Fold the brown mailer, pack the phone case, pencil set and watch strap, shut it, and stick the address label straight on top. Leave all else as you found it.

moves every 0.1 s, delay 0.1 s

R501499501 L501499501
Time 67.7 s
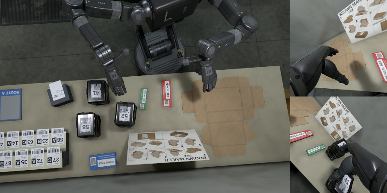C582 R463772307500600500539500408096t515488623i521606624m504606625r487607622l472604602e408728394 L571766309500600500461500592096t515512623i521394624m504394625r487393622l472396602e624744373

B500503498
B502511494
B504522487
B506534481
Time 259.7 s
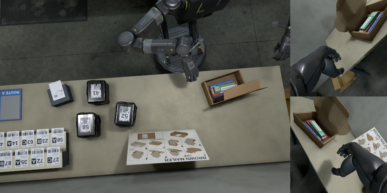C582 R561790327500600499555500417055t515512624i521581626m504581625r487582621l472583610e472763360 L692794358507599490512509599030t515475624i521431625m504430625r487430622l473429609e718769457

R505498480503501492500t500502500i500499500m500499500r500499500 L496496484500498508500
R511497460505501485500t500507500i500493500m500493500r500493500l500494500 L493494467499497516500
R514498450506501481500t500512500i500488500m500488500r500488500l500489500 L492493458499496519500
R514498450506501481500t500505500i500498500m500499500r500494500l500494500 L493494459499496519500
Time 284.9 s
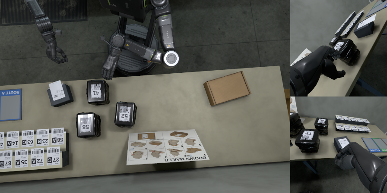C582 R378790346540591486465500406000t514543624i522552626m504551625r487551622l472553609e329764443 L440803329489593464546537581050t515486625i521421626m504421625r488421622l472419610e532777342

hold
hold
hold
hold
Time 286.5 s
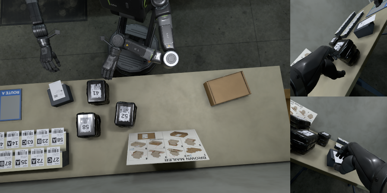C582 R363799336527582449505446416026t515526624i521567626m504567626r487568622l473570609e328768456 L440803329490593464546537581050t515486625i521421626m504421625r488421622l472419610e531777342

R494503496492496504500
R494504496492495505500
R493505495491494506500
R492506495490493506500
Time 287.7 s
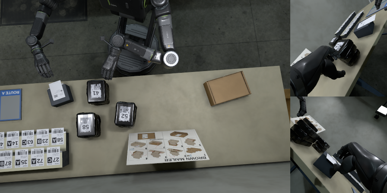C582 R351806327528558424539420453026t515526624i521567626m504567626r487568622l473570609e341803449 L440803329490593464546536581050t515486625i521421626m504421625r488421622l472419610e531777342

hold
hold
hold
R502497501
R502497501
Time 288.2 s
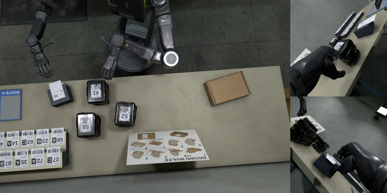C582 R351806327528558424539420454026t515526624i521567626m504567626r487568622l473570609e341803449 L440803329490593464546537581050t515486625i521421626m504421625r488421622l472419610e531777342

hold
hold
R504512491495500498500
R507524483490500497500
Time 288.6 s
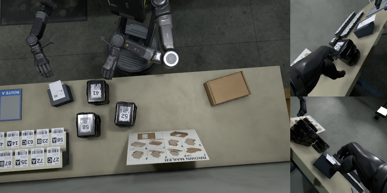C582 R351806327528558423539420454026t515526624i521567626m504567626r487568622l473570609e340802449 L440803329490593464546537581050t515486625i521421626m504421625r488421622l472419610e531777342

R510522479492500497500
R508507480
R508499481
R507498484
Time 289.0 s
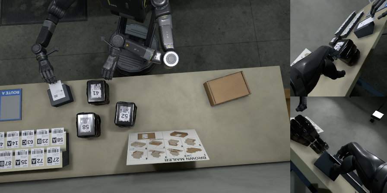C582 R354813318530549418536415462026t515526624i521567626m504567626r487568622l473570609e349813440 L440803329490593464546536581050t515486625i521421626m504421625r488421622l472419610e531777342

R505499490
hold
hold
Rt500502501i500496500m500496500r500497500l500497500
Rt500504501i500494500m500494500r500495500l500495500
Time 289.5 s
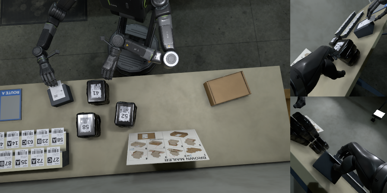C582 R355813315530550418536415461026t515526624i521567626m504567626r487568622l473570609e350813436 L440803329490593464546537581050t515486625i521421626m504421625r488421622l472419610e531777342

Rt500505500i500494499m500494499r500495500l500495500
Rt500506500i500494500m500494500r500495500l500495500
Rt500506500i500495500m500494500r500495500l500495500
Rt500505500i500495500m500495500r500495500l500495500
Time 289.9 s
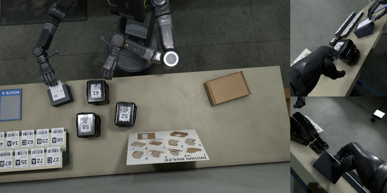C582 R355813315530550418536415461012t515532625i521559626m504559626r487561622l473563609e350813436 L440803329490593464546537581050t515486625i521421626m504421625r488421622l472419610e531777342

Rt500506500i500494500m500494500r500495500l500495500
Rt500506500i500494500m500494500r500495500l500495500
Rt500504500i499499500r500495500l500495500
Rt500504498i499496498m500500499r500493500l500493500
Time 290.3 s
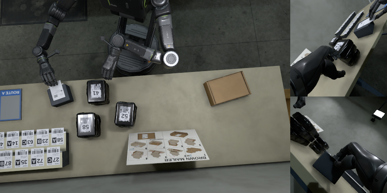C582 R355813315530550418536415461002t515537625i522555626m504553626r487555622l472558609e350812436 L440803329490593464546537581050t515486625i521421626m504421625r488421622l472419610e531777342

Rt501508496i499494497m500500498
Rt501511496i499492497m500498498
Rt501509497
Ri500491497
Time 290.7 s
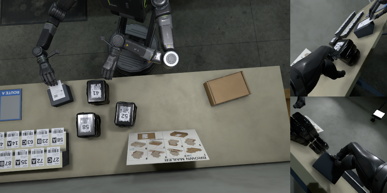C582 R355813315530550418536415462000t515540624i521555626m504553625r487549622l472551609e350813436 L440803329490593464546537581050t515486625i521421626m504421625r488421622l472419610e531777342

hold
Rm501498499
hold
R502498500
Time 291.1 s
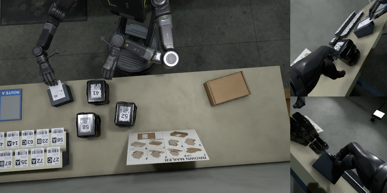C582 R355813315530549418536415462000t516540624i522555626m504552625r487548622l473551609e350813436 L440803329490593464546537581050t515486625i521421626m504421625r488421622l472419610e531777342

R501491502499500500500
R501481503497500500500
R499468506497500500500
R498460509498500500500
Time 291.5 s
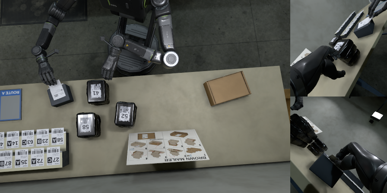C582 R355808315530547417535414464000t516541623i522552625m504552625r487548622l473551609e350812436 L440803329490593464546536581050t515486625i521421626m504421625r488421622l472419610e531777342

R498456510m500497499r500499500l500499500
R499456509499500499500
R498455508e484479507
R499458508e484478506
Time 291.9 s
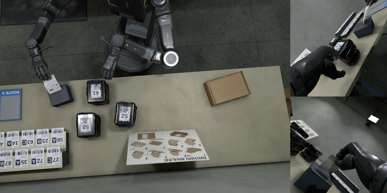C582 R354790319530546416535413465000t516541624i522552625m504552625r487548622l473550609e344806439 L440803329490593464546537581050t515486625i521421626m504421625r488421622l472419610e531777342

R500473506499499500500e490486504
R501490503e498496501
hold
hold
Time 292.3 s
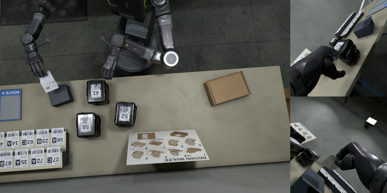C582 R353781321531545416535413466000t516541624i522552625m504552625r487548622l473550609e340800441 L440803329490593464546537581050t515486625i521421626m504421625r488421622l472419610e531777342

hold
hold
R507496510507504501500
R512494520515507501500
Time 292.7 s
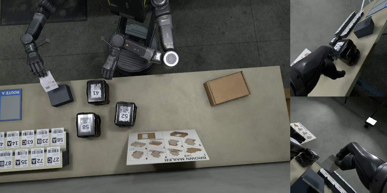C582 R354781321531546417535413465000t516541624i522552625m504552625r487548622l473550609e340800441 L440803329490593464546537581050t515486625i521421626m504421625r488421622l472419610e531777342

R515491525517509501500
R514493524516508500500
R512495522515507500500e487446522
R511496519515507500500e493458517
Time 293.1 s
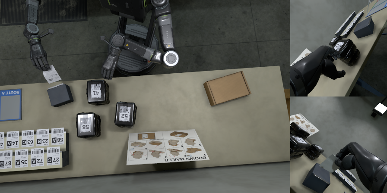C582 R358779331520565427531425442000t516541624i522552625m504552625r487548622l473550609e330779454 L440803330490593464546537581050t515486625i521421626m504421625r488421622l472419610e531777342

R512496519515507500500
R513495521516508500500
R513495522517509500500
R513494522518509500500
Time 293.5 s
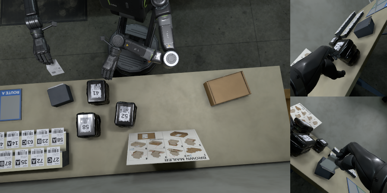C582 R363779340512580441524440424000t516541624i522552625m504552625r487548622l473550609e328766460 L440803329490593464546537581050t515486625i521421626m504421625r488421622l472419610e531777342

R514494523518509500500
R514494522518508501500
R513495521518508501500
R513495520517508500500
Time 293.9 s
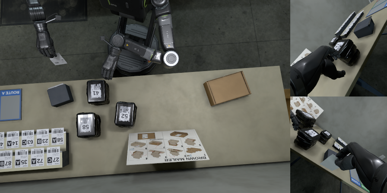C582 R367777350505593462513462408000t516541623i522552625m504552625r487548622l473550609e328763459 L440803329490593464546537581050t515486625i521421626m504421625r488421622l472419610e531777342

R513496520516507500500
R512496520515507501500
R512496520515507501500
R512496519516507501500
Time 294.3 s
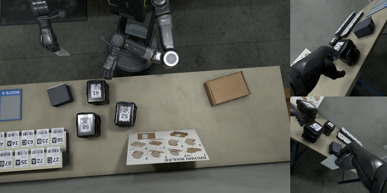C582 R371776359501599484503484401000t516541623i522552625m504552625r487548622l473550609e328762453 L440803329490593464546537581050t515486625i521421626m504421625r488421622l472419610e531777342

R511496517514506501500
R507497510509504501500
hold
hold
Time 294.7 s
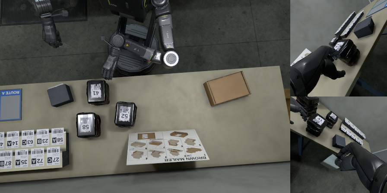C582 R374776366500600500495500400000t516541623i522552625m504552625r487548622l473550609e329760445 L440803329490593464546537581050t515486625i521421626m504421625r488421622l472419610e531777342

R501499501
B500502502
B500508506
B500517512
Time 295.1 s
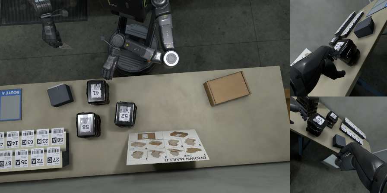C582 R375776365500600500496500400000t516541623i522552625m504552625r487548622l473550609e329759444 L440803329490593464545537581050t515486625i521421626m504421625r488421622l472419610e532777342

B500526519
B500535525
B500542530
B500549535
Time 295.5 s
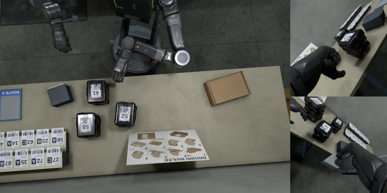C582 R395776354500600500503500400000t516541623i522552625m504552625r487548622l473550609e344759429 L463803323492593463539537584050t515486625i521421626m504421625r488421622l472419610e554777343

B499554540
B499560544
B499565547
B499567549
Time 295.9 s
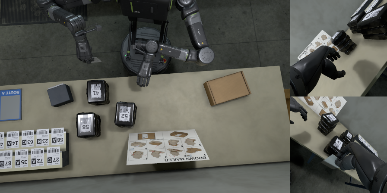C582 R426776341500600500514500401000t516541623i522552625m504552625r487548622l473550609e363759413 L497803318497593463530537588050t515486625i521421626m504421625r488421622l472419610e580777347

B498570552
B498571552
B498572552
B498571552
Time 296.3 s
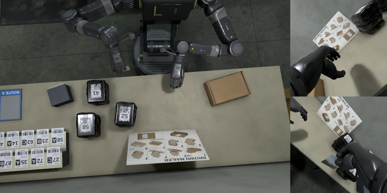C582 R471776329500600500529500404000t516541623i522552625m504552625r487548622l473550609e397759391 L545803316502593463516537592050t515486625i521421626m504421625r488421622l472419610e622777357

B498568550
B499566548
B499561545
B499557541
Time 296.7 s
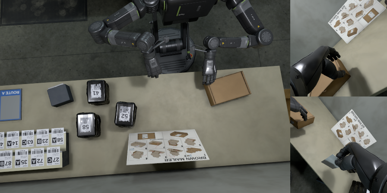C582 R516775324499600500543500410000t516541623i522552625m504552625r487548622l473550609e434759374 L591803322507593463502537593050t515486625i521421626m504421625r488421622l472419610e661777374

B499551537
Rt502506498i499493497m500496498 B500543532
B500537527
B500529521
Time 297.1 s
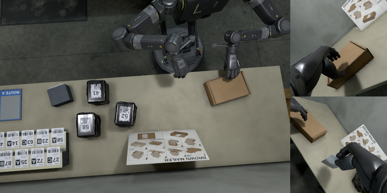C582 R549775324499600500552500415000t516541624i521552625m504552625r487548622l473550609e463759365 L623803331511593464493537593050t515486625i521421626m504421625r488421622l472419610e689777390

B500520515
B500511509
hold
hold
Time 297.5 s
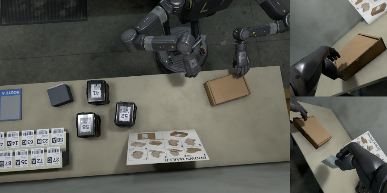C582 R561775325499600500555500417000t516540624i521552625m504552625r487548622l473550609e476759362 L635803335512593465489537592050t515486625i521421626m504421625r488421622l472419610e700777398

hold
hold
hold
R518500497492501498500 L507497496503507501500t500498500i500502500m500501500r500502500
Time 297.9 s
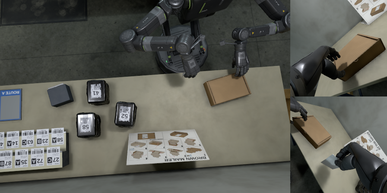C582 R559776325500600500555500417000t516540624i521552625m504552625r487548622l473550609e476759362 L634803334513593465489537592050t515486625i521421626m504421625r488421622l472419610e700777399

R532502492484501495500 L510495491506515501500t500495500i500505500m500505500r500505500l500503500
R540503491481501494500 L513493488508518502500i500505500
R540502491481501494500 L513493488508519502500t500495500i500505500m500505500r500505500l500503500
R540503493481501493500 L513493488507519502500t500495500i500505500m500505500r500505500l500504500
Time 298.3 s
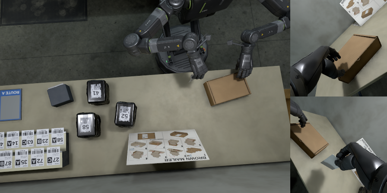C582 R573777321506598479553479418000t516540624i521552625m504552625r487547622l473550609e481762357 L637802331505596472507528596041t515481625i521426626m504425625r488425622l472421610e706774404

R539504495481501493500 L512493488507519502500t500495500i500506500m500505500r500505500
R539506497481501494500 L511493488508518503500t500495500i500506500m500505500r500505500l500504500
R540506499480501494500 L512492488508518503500t500495500i500506500m500505500r500505500l500504500
R541507501480501493500e536522483 L512493488507518502500t500495500i500506500m500505500r500505500l500504500
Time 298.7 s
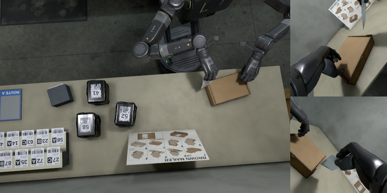C582 R590779318515587454549453427000t516540624i521552625m504552625r487547622l473550609e493768349 L642800326496598483532517593028t515475625i521433626m504432625r488432622l472426610e710769409

R541508503480501493500e538523485 L511493488507519502500t500494500i500506500m500505500r500505500l500505500
R541508504480501493500 L510494489507519502500t500495500i500506500m500505500r500505500l500505500
R540509504480501494500 L510494489507518502500t500495500i500506500m500505500r500505500l501506500
R540510504480501494500 L510493489507517501500t499494500i500506500m500505500r500505500l501506500
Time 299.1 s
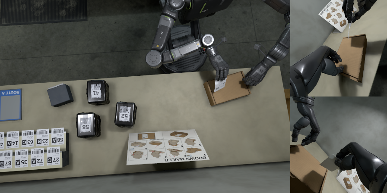C582 R607782318522569431542430443000t516540624i521552625m504552625r487547622l473550609e509778343 L647797321490599496556509582015t516469625i521440626m504438625r488438622l472432610e709766406

R538512505481501493500e540525499 L509494489507516501500t499494500i500506500m500505500r500505500l500506500
R536513505482501493500e537521501 L508494489506516501500t500494500i500507500m500505500r500505500l500506500
R533513503483501494500e533519503 L508495489506517501500t500494499m500505500r500505500l500506500
R521516499490500497500e519515504 L508495490507516501500t500494499m500505500r500505500l500506500
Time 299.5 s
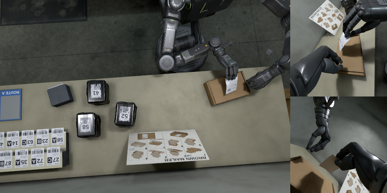C582 R624787319526547416533414463000t516540624i521552625m504552625r487547622l473550609e526789342 L651795316488599508574503567000t515462625i521448626m504445625r488445622l472440610e703766399

R508517495496500499500e506509504 L507495491507515501500t500496499i500503499m500501500l500506500
R500510495 L504496494504510501500t501491497i499505498m500501499
R499503498 Lt501491497m500501499
Lt501495499i499503499m500500499
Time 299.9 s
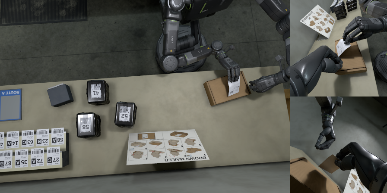C582 R628792317527541413532411468000t516540624i521552625m504552625r487547622l473550609e531793344 L654794313488598518585500553000t514458624i521449626m504448625r488449622l472447610e693763389

hold
hold
hold
R498499500t501507498m500497499 L498499501m500500501
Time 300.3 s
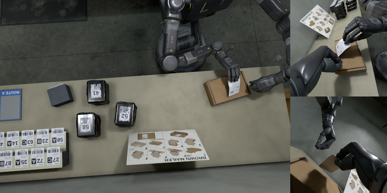C582 R628792317527541413532411468000t516540624i521552625m504552625r487547622l473550609e531794344 L654794313488598518585500553000t514458624i521448626m504447624r488449622l472447610e693763389

R497499500
L498498501t501497498
hold
Li500503499
hold
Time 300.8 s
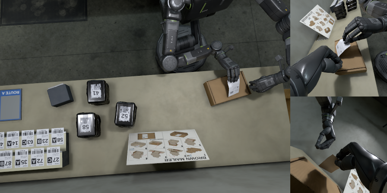C582 R627792317527541413532411468000t515540624i521552625m504552625r487547622l473550609e530793344 L653794313488598518584500554000t514458624i521448626m504447625r488449622l472447610e693763389

R499505501500501500500 L498501500
R497515502500502500500 L495505499
R495524505500503500500 L493508499
R495525509e501513506 L492509498
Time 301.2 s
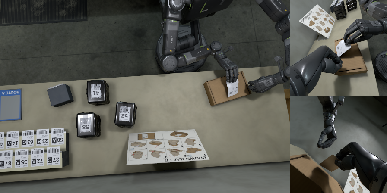C582 R627797318525541412531411467000t515540624i521552625m504552625r487547622l473550609e530795345 L652795313488598518584500553000t514458624i521448626m504447625r488449622l472447610e693763389

R496523511 L493509498
R497522510 L493509498
R498517507 L494506499
R499508504 L496503500
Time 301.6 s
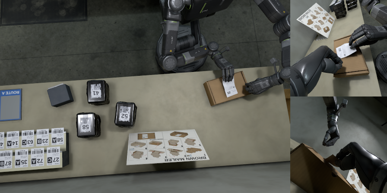C582 R625807321524541412531411467000t515540624i521552625m504552625r487547622l473550609e530801348 L649800311488598518584500554000t514458624i521448626m504447625r488449622l472447610e691766388

hold
hold
hold
R501498503500504500500
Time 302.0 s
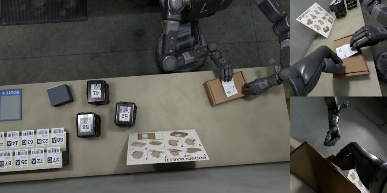C582 R625808322524541412531411467000t515540624i521552625m504552625r487547622l473550609e530802348 L649800311488598518584500554000t514458623i521448626m504447625r488449622l472447610e691766387

R502498504500507500500
R502499503500506500500
R501499501
hold
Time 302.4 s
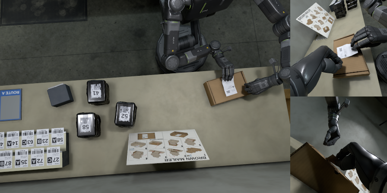C582 R626808322518541411528411465000t515540624i521552625m504552625r487547622l473550609e534804349 L649800311488598518584500554000t514458624i521448626m504447625r488449622l472447610e691766387

hold
L480504495i500503499
L461511489e477501485
L452515487
